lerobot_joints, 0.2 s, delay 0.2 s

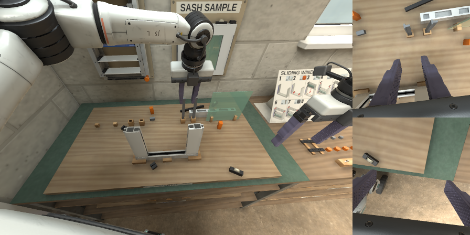R joints 107 63 -99 105 99 -94 27, 440 -329 230, 0 0 -100, 24 -97 0, 128. L joints 111 10 -107 75 -80 80 -104, 563 42 249, 22 6 -97, 25 -97 0, 38. Torso joints 358. Base. Head 10 46. Camera 149 14 569, 69 12 -72, 18 -98 0
{"right_j1.pos": 107.2, "right_j2.pos": 63.5, "right_j3.pos": -99.4, "right_j4.pos": 104.6, "right_j5.pos": 98.7, "right_j6.pos": -93.7, "right_j7.pos": 26.7, "right_grip.pos": 100, "left_j1.pos": 110.6, "left_j2.pos": 10.2, "left_j3.pos": -106.7, "left_j4.pos": 74.7, "left_j5.pos": -79.9, "left_j6.pos": 80.4, "left_j7.pos": -103.8, "left_grip.pos": 29, "t1.pos": 358.3, "forward.pos": 0.0, "left.pos": 0.0, "turn_left.pos": 0.0, "pan.pos": 10.1, "tilt.pos": 45.8}

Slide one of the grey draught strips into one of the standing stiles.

{"right_j1.pos": 107.3, "right_j2.pos": 63.5, "right_j3.pos": -99.4, "right_j4.pos": 104.6, "right_j5.pos": 98.8, "right_j6.pos": -93.8, "right_j7.pos": 26.7, "right_grip.pos": 100, "left_j1.pos": 106.6, "left_j2.pos": 6.0, "left_j3.pos": -108.1, "left_j4.pos": 58.1, "left_j5.pos": -82.6, "left_j6.pos": 78.0, "left_j7.pos": -114.9, "left_grip.pos": 29, "t1.pos": 358.0, "forward.pos": 0.0, "left.pos": 0.0, "turn_left.pos": 0.0, "pan.pos": 10.0, "tilt.pos": 45.7}
